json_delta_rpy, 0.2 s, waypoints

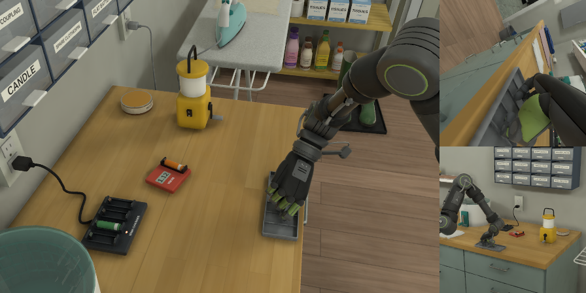R 365 -275 5, 40 -9 -91, 27 96 2, 16, tips 18 29 97, 20 73 97, 6 50 62, -12 47 57, -26 44 51. Camera 543 322 704, -5 -76 -65, -100 6 1

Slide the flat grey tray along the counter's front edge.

{"arm": {"position": {"x": 0.1, "y": 0.0, "z": -0.2}, "grip": 0.22, "thumb": {"thumb_x": 0.0, "thumb_y": -1.5, "thumb_z": 0.2}, "index": {"index_x": 0.0, "index_y": 1.3, "index_z": 0.0}, "middle": {"middle_x": 0.0, "middle_y": 0.0, "middle_z": 0.2}, "ring": {"ring_x": 0.0, "ring_y": 0.0, "ring_z": 0.2}, "little": {"little_x": 0.1, "little_y": -0.1, "little_z": -0.1}}}
